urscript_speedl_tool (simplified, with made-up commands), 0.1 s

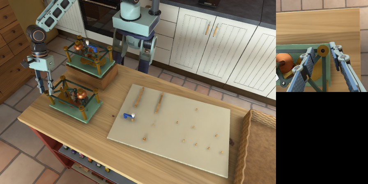R -455 740 617, -8 94 -33, -97 0 23, 38. Base. Camera 1703, 1 77 63, 100 -1 0

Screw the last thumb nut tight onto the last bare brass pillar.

speedl(in_tool([0.005, 0.014, -0.004, 0.57, 0.00, -1.67]), a=5)
rq_move(186)
set_base([0.000, 0.000, 0.00])
